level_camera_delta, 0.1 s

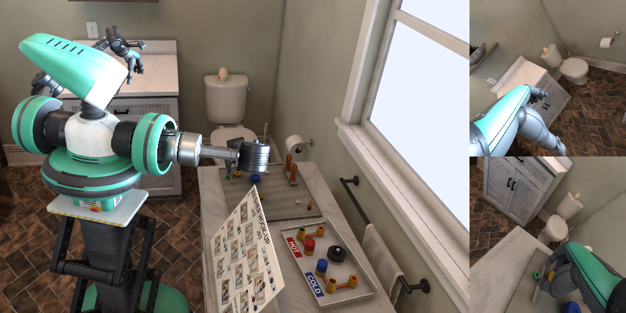R 14 1020 1408, 1 100 0, -14 0 99, 15, tips 15 26 124, 15 68 125, 6 43 74, -10 40 67, -21 39 59. L -394 647 1535, 0 100 0, -22 0 -97, 96, tips 15 12 123, 21 -106 124, 4 -106 125, -13 -107 122, -28 -104 102. Base. Camera 1884, 3 56 83, 100 -4 0

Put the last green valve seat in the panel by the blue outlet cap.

R500513500500499500499t500499500i500500500m500500500r500500500l500500500 L500500499 B500500500
